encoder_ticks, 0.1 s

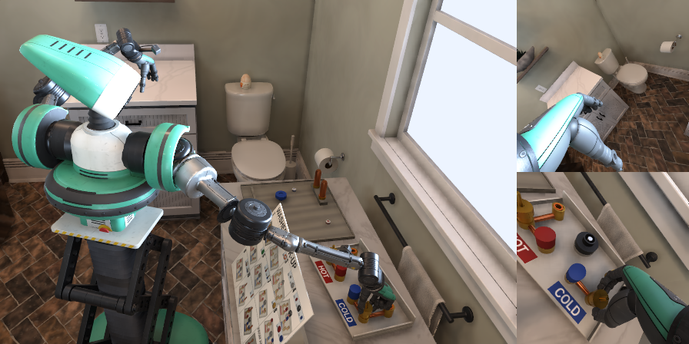R joints 111 127 -117 42 109 -55 -45, -51 -822 871, -15 15 -98, 68 -70 -21, 32, tips 15 23 125, 24 71 126, 7 70 126, -10 40 66, -21 39 60. L joints 94 32 -56 104 62 -108 59, 490 82 1237, 0 0 -100, -100 0 0, 96, tips 15 12 123, 21 -106 124, 4 -106 125, -13 -107 122, -28 -104 102. Torso joints 311. Base. Camera -918 -646 1884, 81 16 -56, 22 -97 4
3315,3489,720,2523,3293,1423,1541,32,15,23,125,24,71,126,7,70,126,-10,40,66,-21,39,60,3113,2410,1413,3235,2754,819,2716,96,15,12,123,21,-106,124,4,-106,125,-13,-107,122,-28,-104,102,311,0,0,2048

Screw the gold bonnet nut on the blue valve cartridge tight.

3263,3510,716,2595,3264,1482,1719,16,15,27,124,24,67,125,7,68,125,-10,41,66,-21,39,60,3113,2411,1414,3237,2754,819,2716,96,15,12,123,21,-106,124,4,-106,125,-13,-107,122,-28,-104,102,311,0,0,2048
